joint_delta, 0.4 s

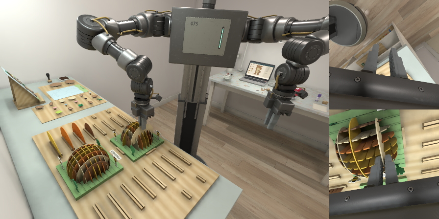R joints 89 36 -118 116 -64 -14 24, 426 -256 138, 0 0 -100, 60 80 0, 7. L joints 103 39 -116 119 -70 1 78, 455 272 243, 0 0 -100, 100 0 0, 22. Torso joints 916. Base. Camera 1065 -98 613, -86 -8 -50, -12 99 5

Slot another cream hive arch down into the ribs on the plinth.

R528490518510476531524502 L499499500498500501498500 B500500500
